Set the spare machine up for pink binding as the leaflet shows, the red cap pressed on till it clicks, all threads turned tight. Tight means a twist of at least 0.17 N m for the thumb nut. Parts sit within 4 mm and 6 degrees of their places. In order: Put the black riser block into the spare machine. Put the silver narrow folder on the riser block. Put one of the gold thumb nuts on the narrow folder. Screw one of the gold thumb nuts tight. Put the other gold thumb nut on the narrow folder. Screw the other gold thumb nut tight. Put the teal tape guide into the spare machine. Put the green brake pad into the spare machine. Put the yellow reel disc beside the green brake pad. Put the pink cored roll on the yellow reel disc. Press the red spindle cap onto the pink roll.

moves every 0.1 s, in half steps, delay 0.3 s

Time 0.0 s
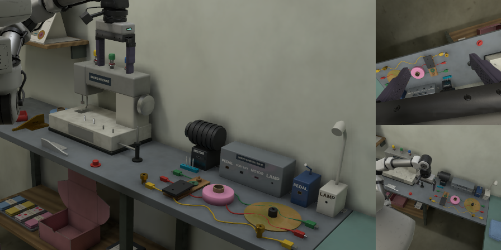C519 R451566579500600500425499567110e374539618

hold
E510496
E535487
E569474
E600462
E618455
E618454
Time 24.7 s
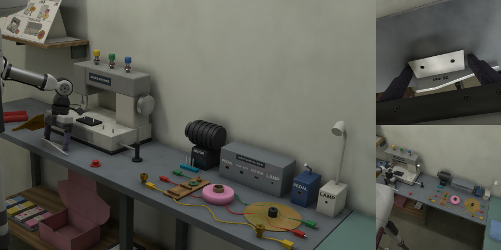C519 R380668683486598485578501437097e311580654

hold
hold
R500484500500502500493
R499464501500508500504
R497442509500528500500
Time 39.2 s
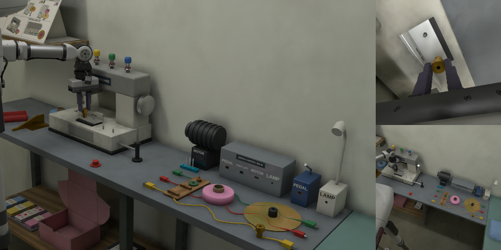C519 R404639710500600500414500449023e327575661

R501500499503622497500
R501500499501614499510
R501502499501572501509
R501502499501520501500
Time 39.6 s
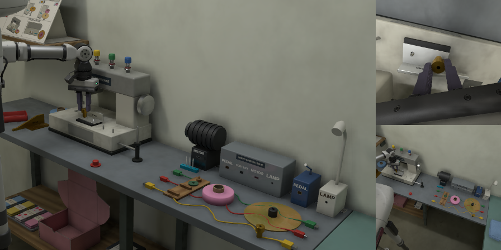C519 R404639710500600500406500535023e326577661

R501502499501456501500
R500502500500406500500
R500500500500382500500
R499500501500378500500
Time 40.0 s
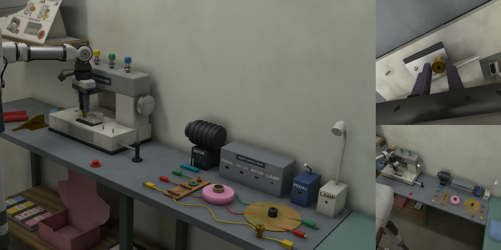C519 R404639710500600500437500577033e326577661

R500500500499378499500e500498500
R500500500499378499500
R500500500500378500500
R500498500500378500500
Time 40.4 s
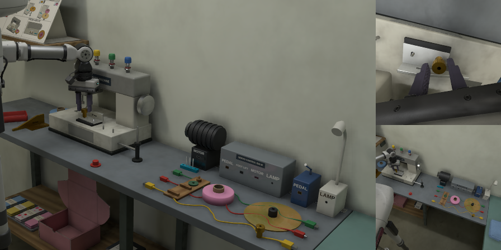C519 R404639710499600501401499512032e327576661

R500500500499378499500
R500500500499386499485
R500500500500426500500
R500500500500478500500
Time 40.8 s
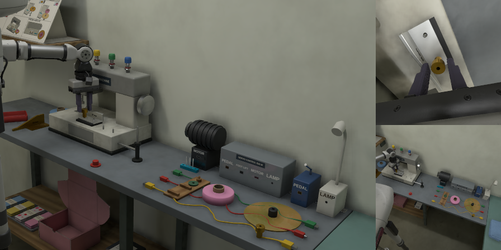C519 R404639710499600501429500430032e327575661

R500500500500544500500
R500500500500594500500e497514500
R500500497501618501500
R500500497501624501500
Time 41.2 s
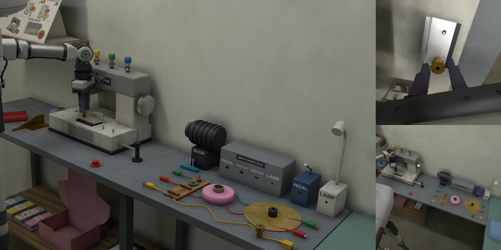C519 R404639710500600501474501403030e327574661

R500500497500624500500
R500500497500624500490
R501500499500624500500
R501500499500622500500
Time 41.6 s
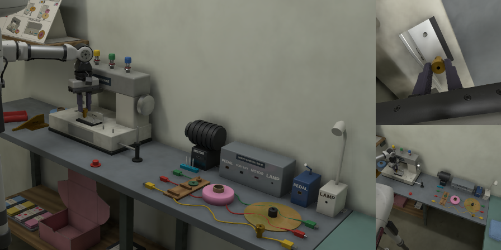C519 R404639710499600501415500448024e327576661

R501500499500622500500
R501500499500616500500
R501500499500574500500
R501500499500530500500
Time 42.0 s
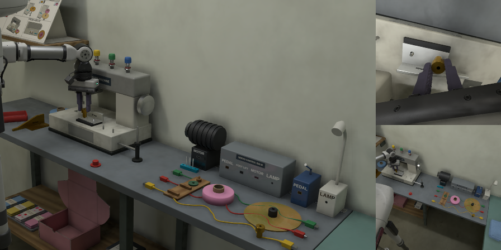C519 R404639710500600501406500534024e326577661

hold
hold
R501498499500500500510
R501498499500494500509
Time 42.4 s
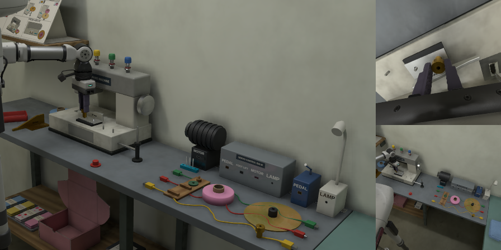C519 R404639710500600500437500578023e326577661

R501498499500452500500
R501498499500406500500
R500500500500382500500
R500502500500378500500
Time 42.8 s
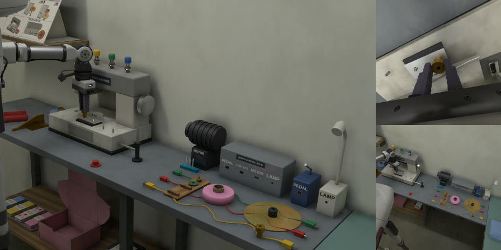C519 R404639710500600500437500577023e326577661

R500500500500378500500e500502500
R500500500499378499500
R500500500499378499500
R499500501499378499500
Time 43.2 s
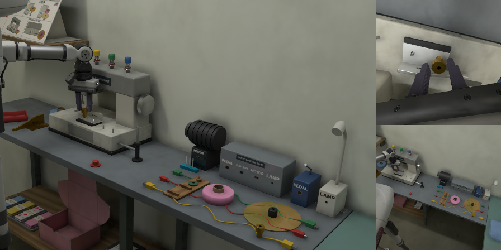C519 R404639710500600501401500512032e326576661

R500500500500378500500
R499500499500386500485
R501500499500426500500
R500500500499478499500
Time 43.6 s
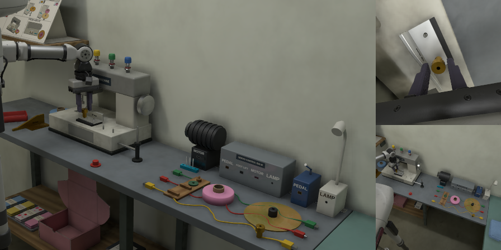C519 R404639710500600501428500430032e327576661

R500500500500544500500
R499500499500594500500
R499500499500618500500
R499500499500624500500
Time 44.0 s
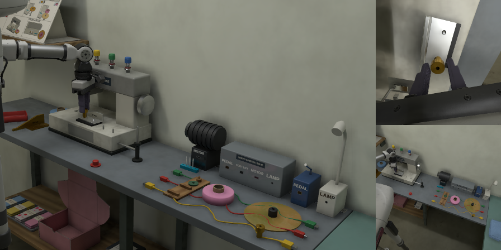C519 R404639710500600501474501403025e327575661

R499500499501624501490
R500500500501622501500
R500500500501622501500
R500500500501622501500
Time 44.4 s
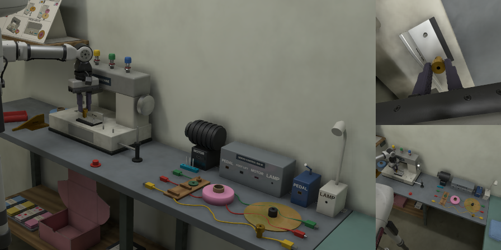C519 R404639710500600501414500449024e326576661

R500500500501622501500
R501500499500614500510
R501500499500574500508
R501500499500522500500
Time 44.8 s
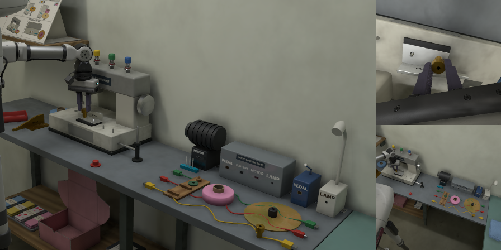C519 R404639710500600501406500534024e326577661

R501500499500458500500
R500500500500406500500
R499500501500382500500e500498500
R499500501499378501500
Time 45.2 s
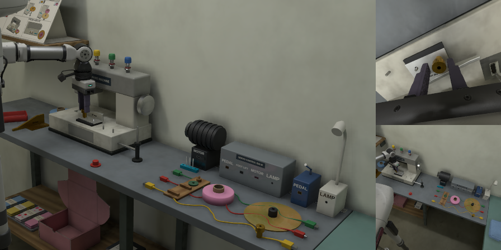C519 R404639710500600501437500577034e326577661

R500500500499378499500
R500500500499378499500
R500500500499378499500
R500500500500378500500
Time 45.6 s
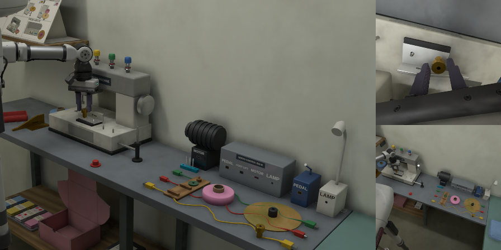C519 R404639710499600501401499512032e326577661

R500500500500378500500
R500498500499386499486
R500500500499426499500
R500500500500478500500
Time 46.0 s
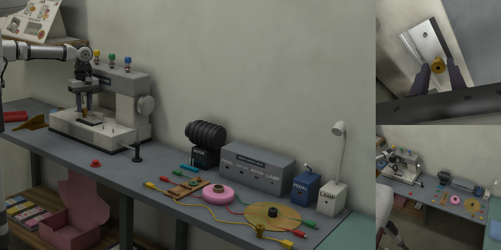C519 R404639710500600501428500430032e327575661

R501500499501544501500
R500500500501594501500
R500500497500618500500
R500500497500622500500
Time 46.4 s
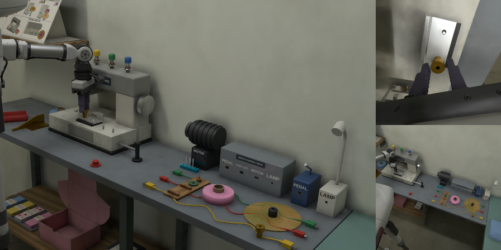C519 R404639710500600501474501403032e327574661

R500500497500624500500
R500500497500624500490e497514500
R500500497500624503500
R500500497501624501500
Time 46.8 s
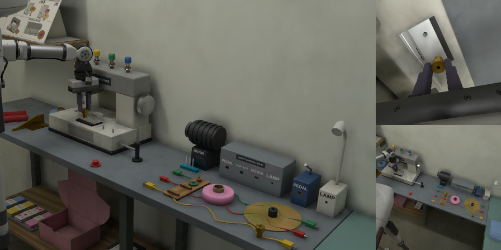C519 R404639710500600501415501448024e326575661

R500500497500624500500
R501500499499616501510
R501500499499576501508
R501500499500524500500
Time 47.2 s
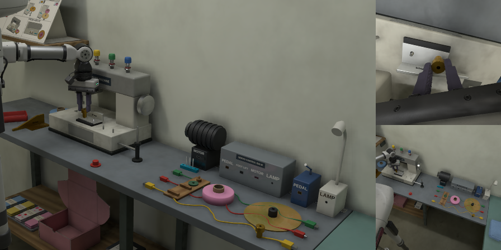C519 R404639710500600501406499534024e326577661

R501500499500458500500
R501500499500406500500
R500500500500382500500
R500500500499378499500
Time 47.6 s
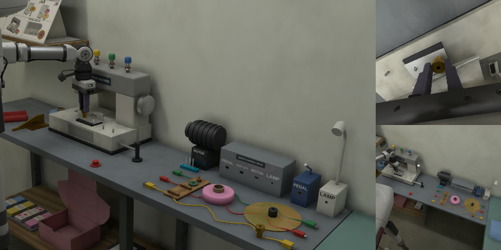C519 R404639710500600501437499577026e326577661

R500498500499378499500
R499500501500378500500e500500500
R500500500500378500500
R499500499499378499500
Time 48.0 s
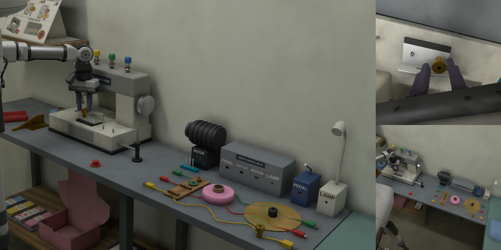C519 R404639710500600501401500512032e327576661

R499500499499378499500
R500500500500386500486
R501500501500426500500
R500500500500478500500
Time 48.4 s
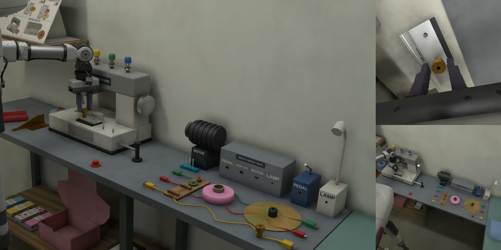C519 R404639710500600501429500430032e327576661

R500500500500544500500
R499500499500596500500
R499500499500620500500
R499500499501622501500
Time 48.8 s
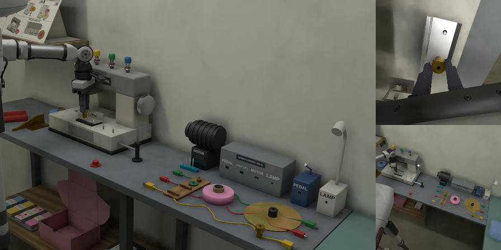C519 R404639710500600501475501403024e327574661

R499500499501622501490
R500500500500622500500
R500500500500622500500
R500500500501622501500
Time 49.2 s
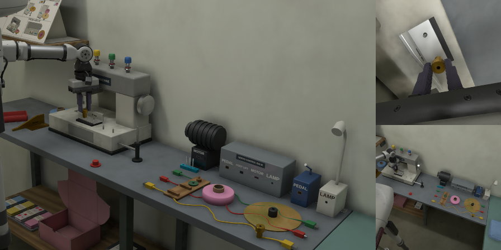C519 R404639710500600501414500448024e327576661

R500500500501622501500
R501500499500614500500
R501500499500574500500
hold
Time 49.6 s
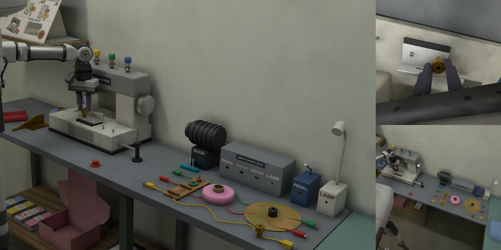C519 R404639710500600501406500534024e326577661

hold
hold
R501500499500502500510
R501500499500494500508
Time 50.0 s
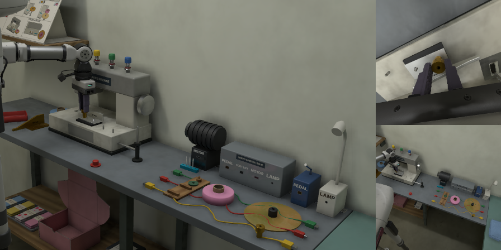C519 R403639710500600500438500578024e326577661

R501500499500450500500
R501500499500404500500e500500500
R501500499500382500500
R500500500500378500500
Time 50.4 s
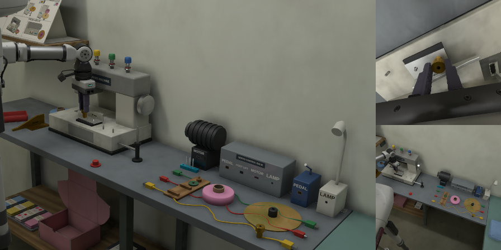C519 R404639710500600501434500575024e326577661

R500498500499378499500
R500500500499378499500
R499500501500378500500
R500500500500378500500
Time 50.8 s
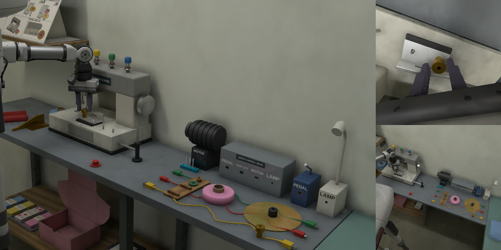C519 R404639710500600501400500500032e326577661

R500500500499378499500
R500500500499386499486
R500500500500426500500
R500500500500480500500
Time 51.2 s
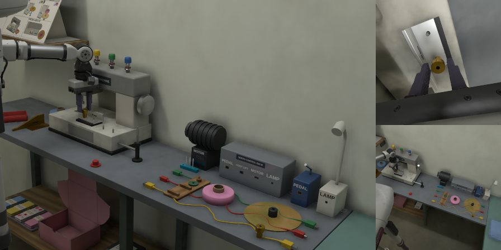C519 R404639710499600501437500422032e327575661

R500500500500544500500
R500500500500594500500
R500500500500616500500
R500500497500622500500
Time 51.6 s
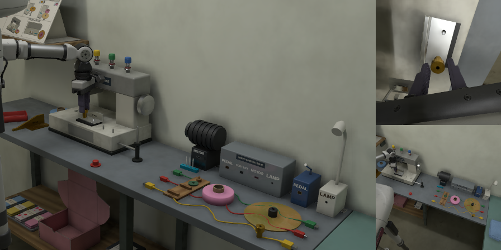C519 R404639710500600501470501405032e327574661

R500500497501622501500
R501500499501622501500e497516500
R501500499500624500490
R501500499500624500500
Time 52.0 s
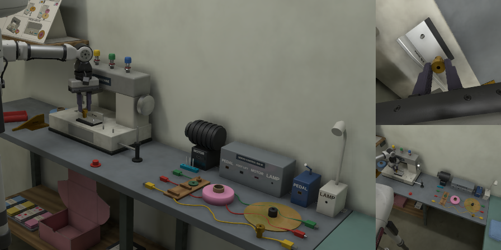C519 R404639710500600501409500458024e327575661

R501500499500622500500
R501500499501614501510
R501500499501574501508
R501500499500522500500
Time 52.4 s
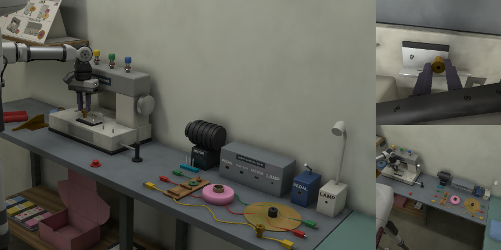C519 R404639710500600501411500545023e326577661

R501500499500456500500
R500500500500406500500
R500500500500382500500
R500498500499378499500
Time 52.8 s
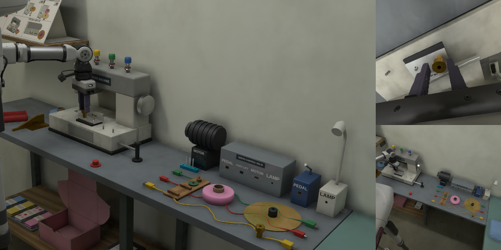C519 R404639710500600501434500575031e326578661

R500498500499378499500
R499500501499378499500
R500500500500378500500
R500500500500378500500
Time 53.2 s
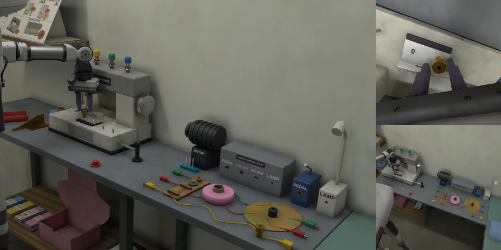C519 R404639710500600501400500501031e326577661

R500500500499378499500
R500500500499386499486
R500500500499426499500
R500500500500478500500
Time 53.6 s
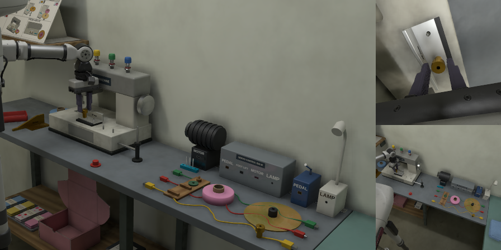C519 R404639710499600501437501423031e327575661

R500500500500544500500
R500500500501594501500
R500500497501618501500
R500500497500622500500
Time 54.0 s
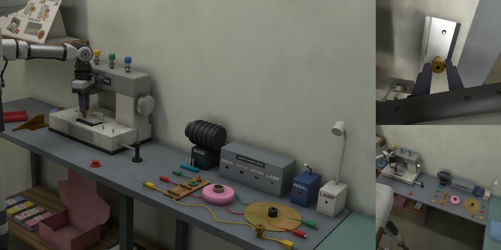C519 R404639710500600501471501404024e327574661

R500500497500622500500e497514500
R500500497500622500490
R501500499500622500500
R501500499500622500500
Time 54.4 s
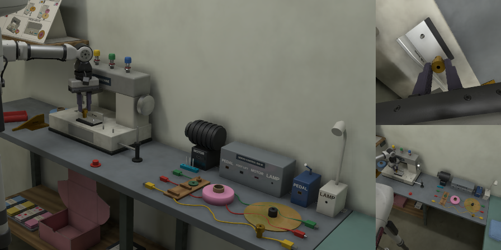C519 R404639710500600501409500458024e326575661

R501500499501624501500
R501500499501616501510
R501500499501574501509
R501500499500520500500
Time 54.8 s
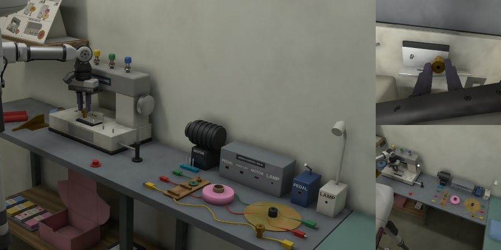C519 R404639710500600501410500544023e326577661

R501500499500456500500
R500500500500406500500
R500500500499382501500
R500500500499378501500
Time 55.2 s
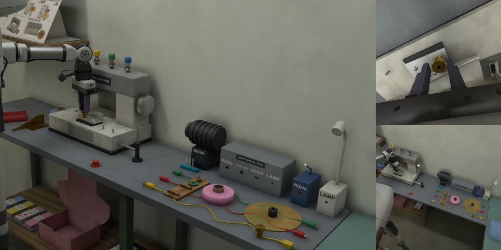C519 R404639710500600501434500575033e326578661

R500500500500378500500
R499500499500378500500e500502500
R497500500499378499500
R500500500499378499500
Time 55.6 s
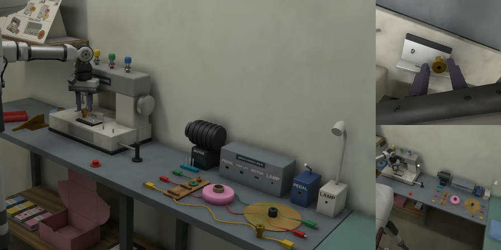C519 R404639710499600501400499500033e327576661

R500498500500378500500
R500500500500386500485
R500500500500426500500
R499500499500478500500
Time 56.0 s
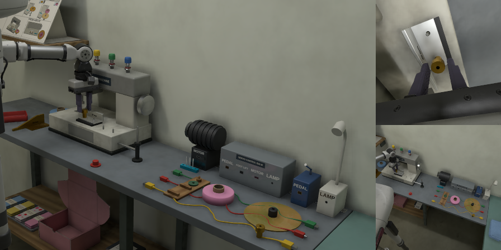C519 R404639710500600500437500423032e327576661

R499500499500544500500
R499500499500594500500
R499500499500620500490
R499500499500624500500
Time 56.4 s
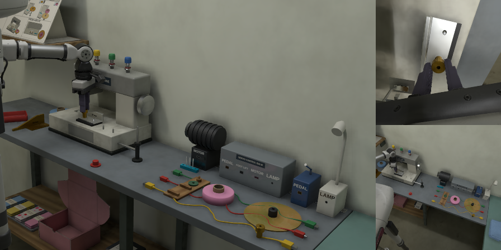C519 R404639710500600501471501404024e327575661

R499500499501622501500
R500500500501622501500
R500500500500622500500
R500500500500622500500
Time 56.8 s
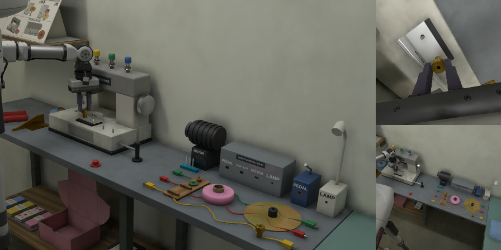C519 R404639710500600501409500458023e327576661

R500500500501622501500
R500500500501614501500
R501500499501574501500
hold
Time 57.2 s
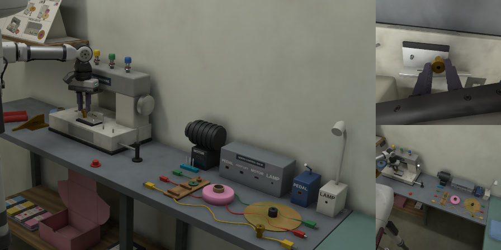C519 R404639710500600500410500544023e326577661

hold
R503500500500500500500
hold
hold
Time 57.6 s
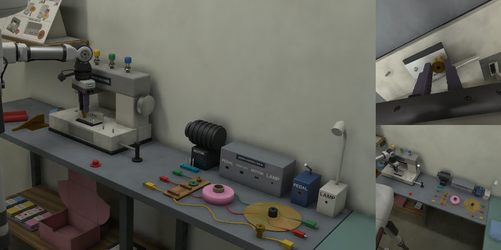C519 R403639710500600501438499578023e326577661

R503500500500500500510
R501500499500494500509
R503500500500452500500
R503500500500406500500
R500500500500382500500
R499500499500378500500e496502499
R500500500500378500500
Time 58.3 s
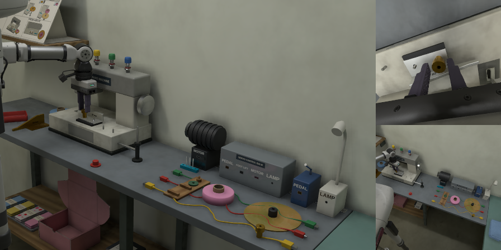C519 R404639710499600501422499562033e327577661

R500500500500378497500
R500502500499378499500
R500500500500378500500
R500500500500378500500
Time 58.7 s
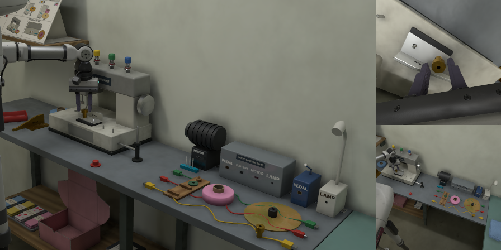C519 R404639710499600501402499479032e327577661

R500500500500386500485
R499500501499426499500
R500500500500478500500
R500500500500542500500
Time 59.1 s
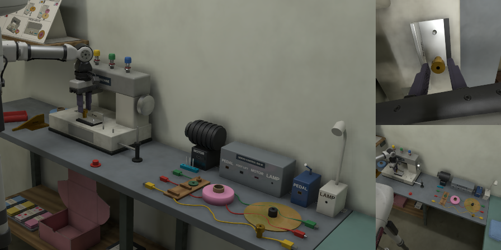C519 R404639710499600501455501411032e327576661

R500500497500594500500
R500500497500618500500
R500498497501624501500
R500498497501624501490
